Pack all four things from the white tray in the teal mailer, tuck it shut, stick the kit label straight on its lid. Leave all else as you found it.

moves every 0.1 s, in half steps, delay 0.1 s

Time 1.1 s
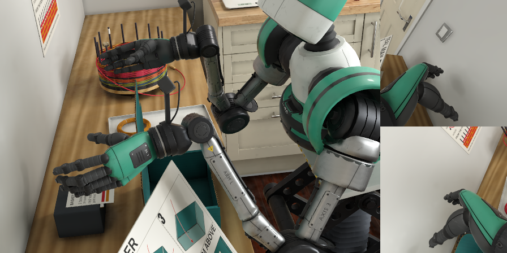C531 R448621537422504437439520577096t515488623i521606624m504606625r487607622l472604602e517689585 L440628444407517533533496594096t515512623i521394624m504394625r487393622l472396602e538690436

hold
B496499500
B485497499
B470494498
B456492497
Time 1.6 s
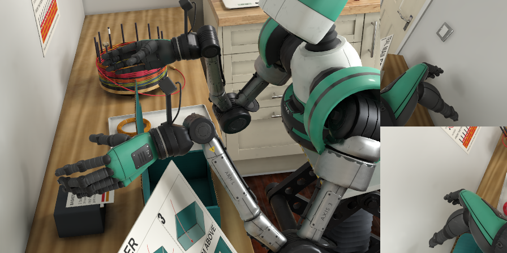C531 R450622538422505437439521577096t515488623i521606624m504606625r487607622l472604602e519689585 L441629445407518533533496594096t515512623i521394624m504394625r487393622l472396602e540690436

B445490496
B439489495
B437488495
B441489496
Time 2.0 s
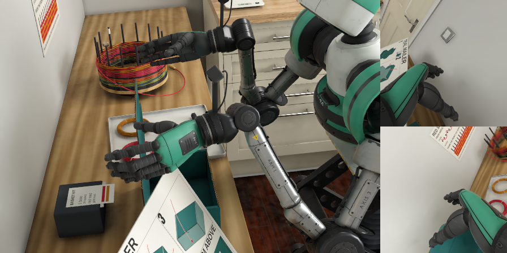C531 R473621547421504438440520577096t515488623i521606624m504606625r487607622l472604602e540689592 L464628454408517534534496594096t515512623i521394624m504394625r487393622l472396602e559690443

B448490497
B460492497
B474495498
L492504499
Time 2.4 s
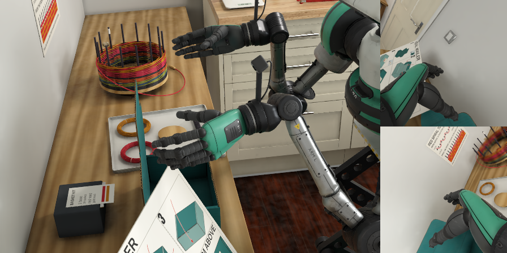C531 R493620554421504439441520578096t515488623i521606624m504606625r487607622l472604602e561689598 L483627461408517535535497594096t515512623i521394624m504394625r487393622l472396602e579690449

hold
hold
R498500500
hold
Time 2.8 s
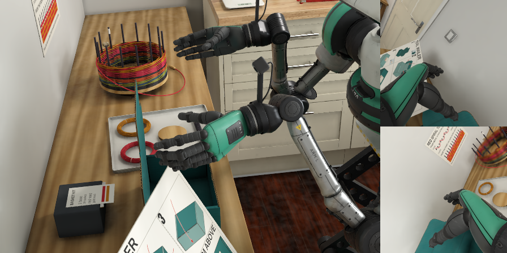C531 R492622553421505439441521578096t515488623i521606624m504606625r487607622l472604602e564689599 L482629460408517535535496594096t515512623i521394624m504394625r487393622l472396602e581690450

hold
hold
hold
hold
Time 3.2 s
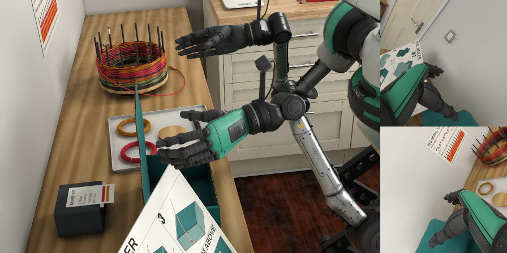C531 R493621554421504439441520578096t515488623i521606624m504606625r487607622l472604602e564689599 L483628461408517535535496594096t515512623i521394624m504394625r487393622l472396602e581690450

hold
hold
E493488
E479465
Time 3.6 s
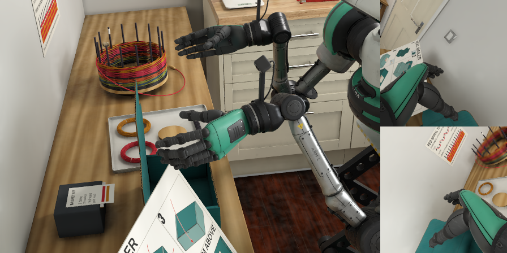C531 R493621554421504439441520578096t515488623i521606624m504606625r487607622l472604602e564689599 L483628461408517535535496594096t515512623i521394624m504394625r487393622l472396602e581690450

E463440
E457429
E465442
hold
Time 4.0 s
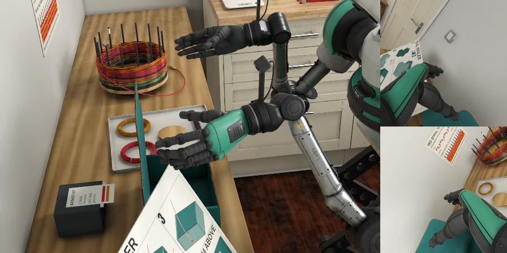C531 R493621554421504439441520578096t515488623i521606624m504606625r487607622l472604602e564689599 L483628461408517535535496594096t515512623i521394624m504394625r487393622l472396602e581690450

hold
hold
hold
hold
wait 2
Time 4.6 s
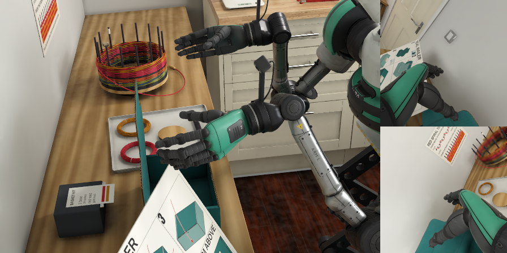C531 R493621554421504439441520578096t515488623i521606624m504606625r487607622l472604602e564689599 L483628461408517535535496594096t515512623i521394624m504394625r487393622l472396602e581690450

Rm500497500
Ri498500500m500480498r500487501l500497502
Ri496500500m501453483r500460494l502476507
Ri495500500m502444459r502439468l506444494
Rm502461454r503450451l507439465
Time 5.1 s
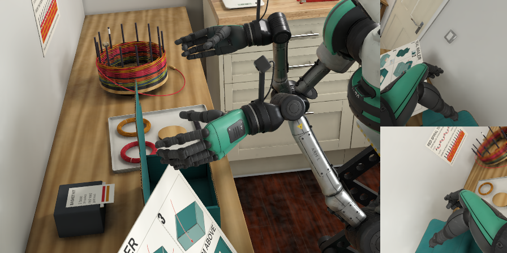C531 R493621554421504439441521578085t515488623i518605624m505570616r487577620l473588608e564689599 L483628461408517535535496594096t515512623i521394624m504394625r487393622l472396602e581690450

Ri498500500m501485468r502476457l504463454
Rr501495478l501491465
Rm500500496l500500488
R500500500t500501500i500499500r500500494l501501495 Lt500499500i500501500m500501500r500501500l500501500
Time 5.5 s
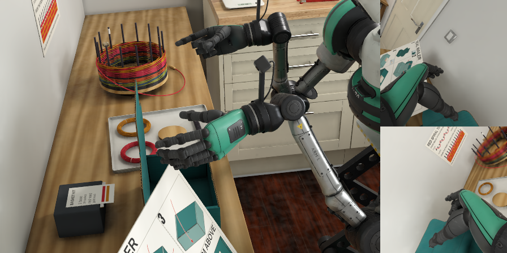C531 R493621554421504439441521578072t515488623i516605624m506544575r490540571l478538563e564689599 L483628461408517535535496594096t515512623i521394624m504394625r487393622l472396602e581690450

R492512506504500498500t500506501i500493501 L502498498492508498500t500494501i500506501m500507500r500507500l500505503
R480532514512498494500t500511501i500489501 L502498496482518496500t500488501i500511501m500512500r500512500l500508504
R468552522518498490500t500514501i500486498 L504496494474524494500t500485501i500514501m500512500r500512500
R458566526524496486500t500513495i500486491 L504496494472526492500t500487500i500512500m500512500r500512500l500507503
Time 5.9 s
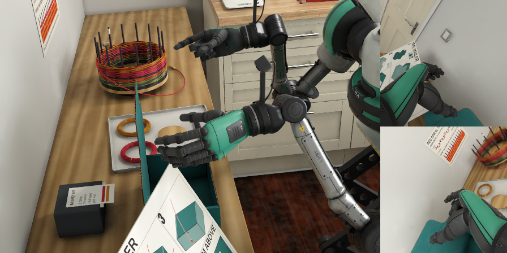C531 R491625555422509439441518579059t515496624i516596625m506544574r490540566l479539560e565689601 L483628460411522540542503591085t515503624i521404625m504403625r487403622l472402606e582689447

R452576532526498484500t500512489i500486484e524498548 L504496494472528492500t500488500i500511500m500512500r500512500l500506503
R452578532528496484500t500512483i500489485e522494550 L504496494472528492500t500487500i500511500m500512500r500512500l501510503
R452578532528496484500t501510487i501490492e518492546 L504496494474528494500t500487500i500512500m500512500r500512500l501514502
R452576532528496484500t501512492i501497497e514492536 L504496494474526494500t500498500i500501500m500501500r500505500l500510501
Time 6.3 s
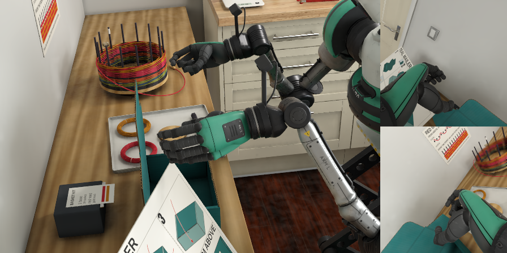C531 R481641561425528440440510580032t516513611i516577608m506544574r490540566l479539560e570690610 L484627460421535551559517579054t515487624i521419626m504418625r488418622l473412609e584685437

R452578532528498484500t500503498i501495500e510490532 L502496494472526494500t501488498i500506499m500503499r500505500l500508500
R452578530528498486500t500504499e504488528 L502496496472526492500t499500500i500504500m500504500l500499499
R450578530528498486500e500486526 L504494496472528492500t500497500m500505500r500504500l500503500
R450578530528496484500t501503500 L504496494474528492500m500504500l500503500
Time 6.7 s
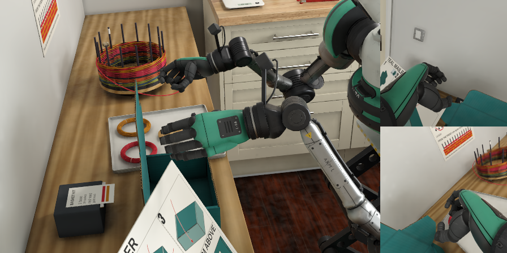C531 R472658568430547446439501579022t516520607i517571608m506544574r490540566l479539560e572688617 L485627459433549556573527563040t515480624i521425625m504423625r488424622l473420609e586678428

R450576532528496484500t500500499i500498499 L504494494474528494500t501486498i500507499
R452578530528496484500t500497500i500499500 L502496496474526494500t500501500i500501500m500501500l500499500
R452578530528498484500t500499500i500499500 L502494496472526494500t500503500i500499500m500501500l499500500
R452578528528498484500t500504499i500496499m500500498r500501499l500500499 L502494496472526492500
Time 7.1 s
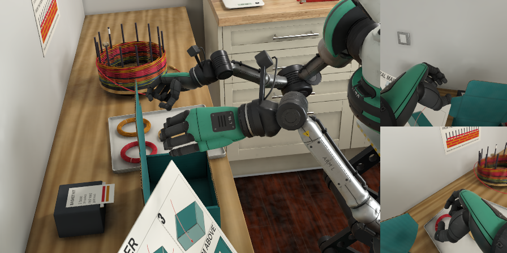C531 R462674574438564455437492577022t517520606i517570607m506544574r490540566l479539560e571685620 L486627459447562557584533542033t515475624i521429625m504426625r488426622l473423610e586671422

R450578528528498486500t500501500i500501500m500499500r500500499e478486500 L504494496472528492500l500501500
R450578528528496486500t500501500r500500501l500500501 L504496496474528492500
R452576528526496486500t500500501m500500501r500500501l500500501 L504496498474526494500
R454576528526496484500 L504494498474526494500
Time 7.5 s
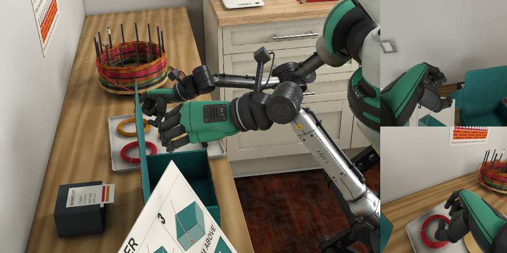C531 R452691581446578468434484573019t517522606i517570607m506543574r490540566l479539560e566682619 L488626458461575553592534519039t515480624i521427625m504427625r488426622l472424609e583663418

R460564522522498488500 L504494498472526494500
R468548518518498490500 L502496498472526492500
R480528510512500494500 L502496498480520494500
R492512504
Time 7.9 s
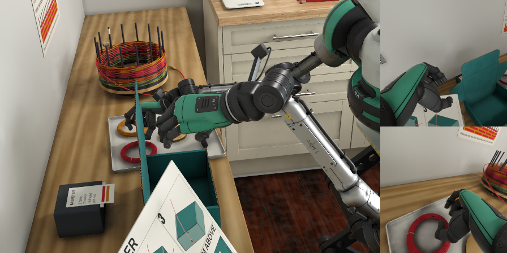C531 R445703586454586479431480569019t517523607i517571608m506543574r490540566l478539560e561680616 L488626457474586544595531496039t515480624i521427625m504427625r488426622l473424609e578657418

hold
L502500500
hold
hold
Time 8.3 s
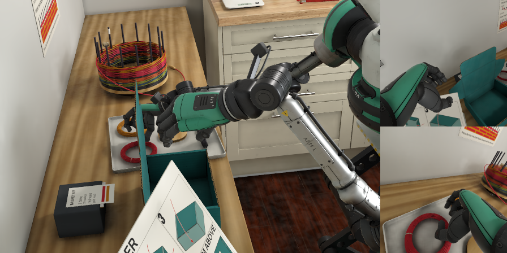C531 R444704586454587480431479569019t517523607i517571608m506543574r490540566l478539560e560680615 L489626457475587543595531493039t515480624i521427625m504427625r488426622l473424609e577655418

R486514498
R474528496
R472536494
R478536494
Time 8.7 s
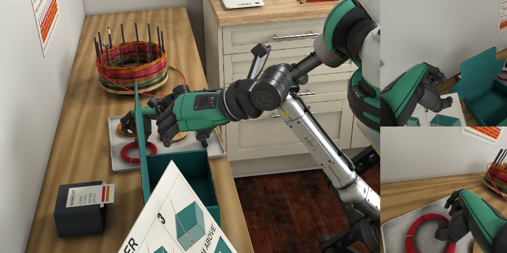C531 R441707585454587480431480569019t517523607i517571608m506544574r490540566l478539560e559680613 L489626457475587543595531493039t515480624i521427625m504427625r488426622l473424609e577655418

R486534496
R492532498
hold
R500512500
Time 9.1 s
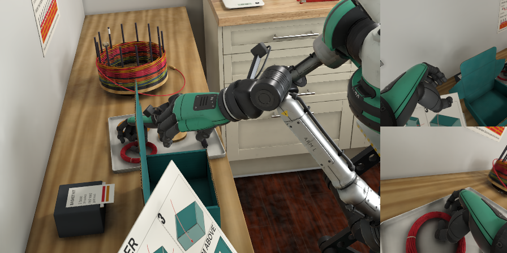C531 R438713585454586480431479569019t517523607i517571608m506544574r490540565l478539560e557680609 L489626457475587543595531493039t515480624i521427625m504427625r488426622l473424609e577655418

R500512500500500500500
hold
hold
R500508498
R500506498
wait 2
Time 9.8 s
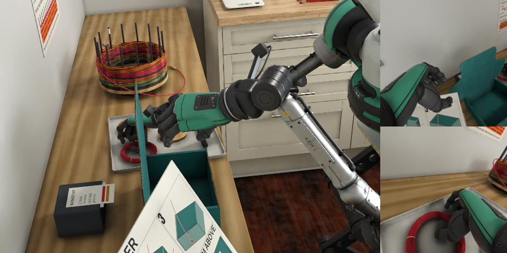C531 R438713585454587480431479569019t517523606i517571608m506544574r490540565l478539560e557680609 L489626457475587543595531493039t515480624i521427625m504427625r488426622l473424609e577655418

Rr500500502
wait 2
Rt500505500i500495500r500500501
hold
Rt501505500i501495500r500500499
Ri500495500r500500499
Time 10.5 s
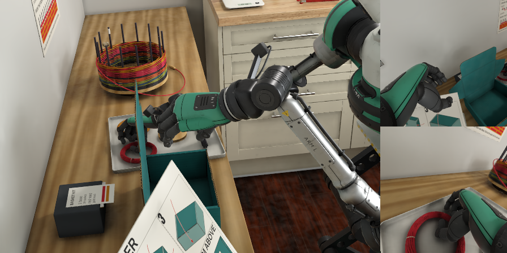C531 R438713584454586480431479569014t517526607i517567608m506543574r490540566l478539560e557680609 L489626457475587543595531493039t515480624i521427625m504427625r488426622l473424609e577655418

Ri500495500r500500501
Rt500502499i501495500r500500501
Rt500503500i501495500
Rt499504500i500495500
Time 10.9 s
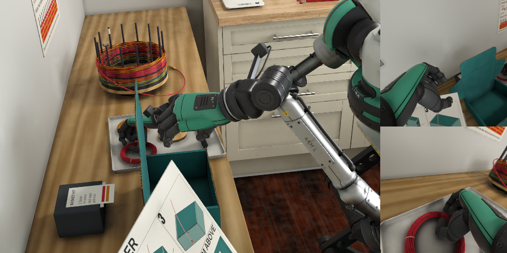C531 R438713584454586480431479569009t518529606i518561608m506543574r490540566l478539560e557680609 L489626457475587543595531493039t515480624i521427625m504427625r488426622l473424609e577655418

Rt499504500i500495500
Rt499504500i500495500
Rt500500499i500499499
Rt500502498i501497498m500500499r500500499l501500499
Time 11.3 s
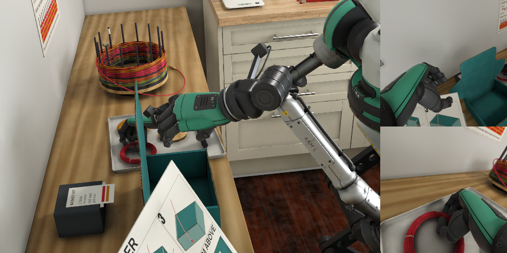C531 R438713584454586480431479569004t518531607i518557609m506544574r490540566l478539560e557680609 L489626457475587543595531493039t515480624i521427625m504427625r488426622l473424609e577655418

Rt500503497i501496497m500500497r500500497l501500497
Rt500504498m500500497
Rm500500497r500500497l501500497
Rm500500497r500500497l500500497
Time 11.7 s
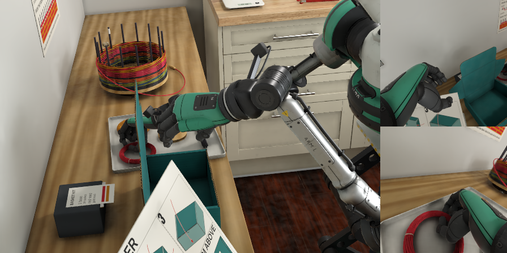C531 R438713584454586480431479569003t518532606i519558608m506544571r490540563l479539557e557680609 L489626457475587543595531493039t515480624i521427625m504427625r488426622l473424609e577655418

Ri501495498m500500497
Rm500500497r500500497l500500498
hold
R500498502m500500497r500501498l500501498
R502480502e498492510
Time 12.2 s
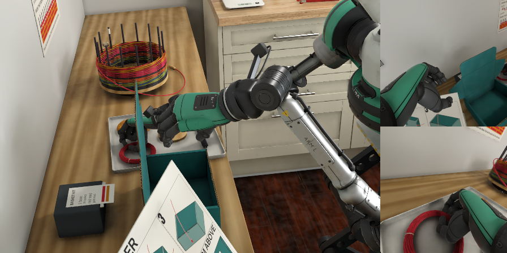C531 R438713584454586480431479569003t518533606i519558608m506544567r490540559l479539554e557681609 L489626457475587543595531493039t515480624i521427625m504427625r488426622l473424609e577655418

R506458502t499501499m500501498e498488518
R524438504500498500500t499500499i500496498m500500501r500501500l500501500
R548434508i500497499m500500502r500501501l500500501
R572436512498496498500t500501499
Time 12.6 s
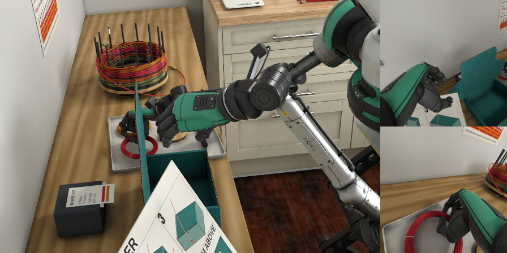C531 R441705585454586480431479569003t517532607i519557608m506544565r490541558l478541553e557679612 L489626457475587543595531493039t515480624i521427625m504427625r488426622l473424609e577655418

R588442512498494498500m500500502
R596442510498494496500t501502499
R596444502498494496500e548492558
R588446478496494496500t501503498i501496498m500500499e532492540
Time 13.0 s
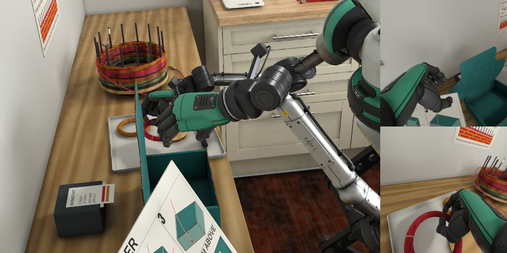C531 R458693587456587477428481567003t518532607i518557608m506544567r490542559l478540554e567680623 L489626457475587543595531493039t515480624i521427625m504427625r488426622l473424609e577655418

R578454450496492496500t500503498r499500499l501501499e514498516
R556466420498492496500m500501498e490508482
R532480402498494496500r500501498e470514456
R512488390498494496500l500500499e456514436
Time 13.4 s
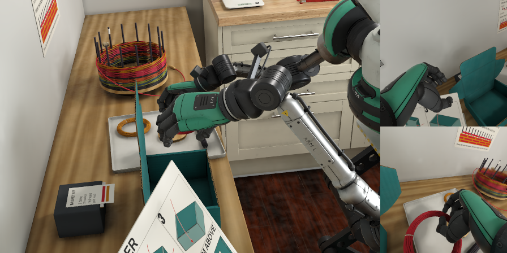C531 R472685576458587474425483564003t518533607i519557608m506544566r490542559l479541553e571680627 L489626457475587543595531493039t515480624i521427625m504427625r488426622l473424609e577655418

R505496388498494496500t500501499i500497499e454514428
R500498386498494496500m500499501r500499501l500499501e456510424
R500500388498494496500m500499502r500499502e458506422
R498496388498494498500l500500502e462502422
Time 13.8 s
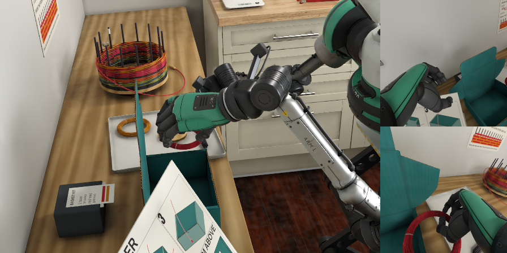C531 R473684553462588471422486562003t518533607i518557608m506544566r490542558l478541553e562682614 L489626457475587543595531493039t515480624i521427625m504427625r488426622l473424609e577655418

R500498388498494498500e466498420
R500498388498494498500e470494420
R500502392498496498500e474492420
R498514400498496498500e482494428
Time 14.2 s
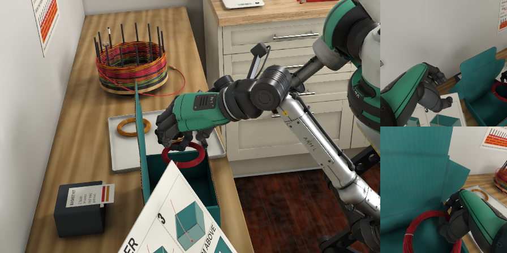C531 R473684531464588469420488559003t518533607i518557608m506544567r490542560l478541554e555682597 L489626457475587543595531493039t515480624i521427625m504427625r488426622l473424609e577655418

R498530414498496500500e492498442
R496550448498498500500m500500501r500500501
R496568478t500502498
R496578498i501496498m500500499r500500499l501500499
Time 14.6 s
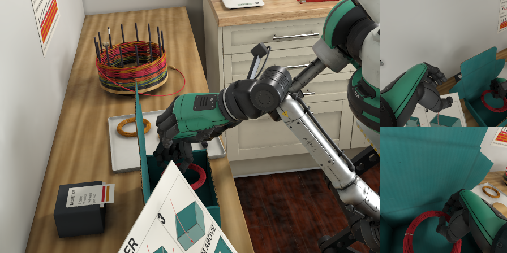C531 R472692516466588468419490557003t518533607i518557608m506544567r490542560l478541554e553681585 L489626457475587543595531493039t515480624i521427625m504427625r488426622l473424609e577655418

R496578500t500501499i501497499
R496570502m500501500r500500499l501500500
R498560500m500500501r500500501e512510508
R500546500
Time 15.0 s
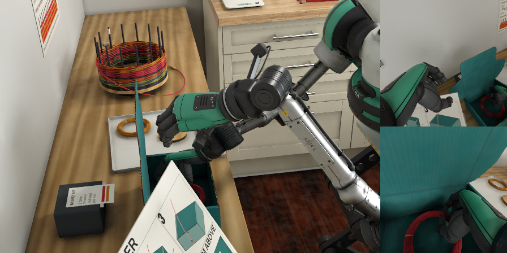C531 R472707516466588467419490557003t518533607i519557608m506544567r490542559l479541554e557685586 L489626457475587543595531493039t515480624i521427625m504427625r488426622l473424609e577655418

R500536502
R500522500
hold
hold
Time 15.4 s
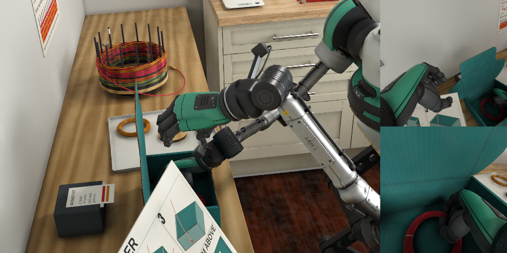C531 R472712516467588467419490557003t518533607i519557608m506544567r490542560l479541554e558686586 L489626457475587543595531493039t515480624i521427625m504427625r488426622l473424609e577655418

Rt500502498
Ri500497498
Rm500500499r500500499l500500499
hold
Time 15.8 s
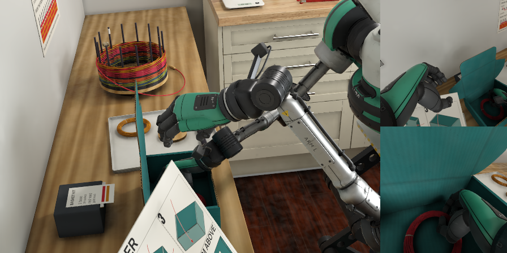C531 R472712516467589467418491557003t518533607i519557608m506544567r490542560l479541554e558686586 L489626457475587543595531493039t515480624i521427625m504427625r488426622l473424609e577655418

Rt500501499i500498499
Rt500499500i501500500m500500501r500500501l500500501
Ri500501500m500500501r500500501
Rt500498500i500502500
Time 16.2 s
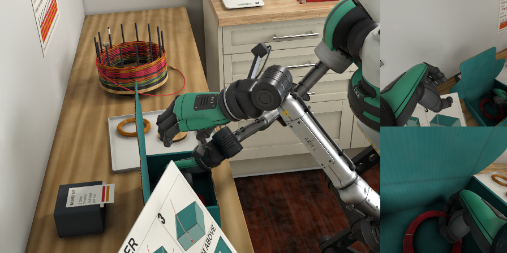C531 R472712516467589467418491557004t518532607i519558608m506544567r490542560l479541554e558686586 L489626457475587543595531493039t515480624i521427625m504427625r488426622l473424609e577655418

R500508502t500497500i500503500
Rt500496500i500504500
Rt499495500i499507500m500500503r500500502l500500502
Rt499498500m500500505
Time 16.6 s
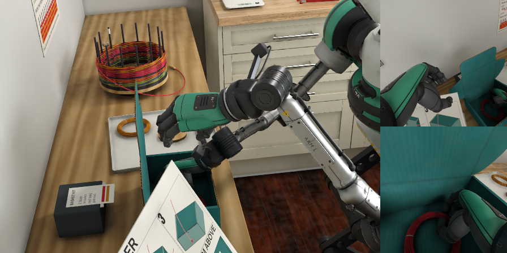C531 R472712516468589467418491557010t518528607i519561608m506544568r490542560l478541555e558686586 L489626457475587543595531493039t515480624i521427625m504427625r488426622l473424609e577655418

Rm500500505r499500503
R500506500l500500502
R502484500m500500502r500500502
R506456502r500500502
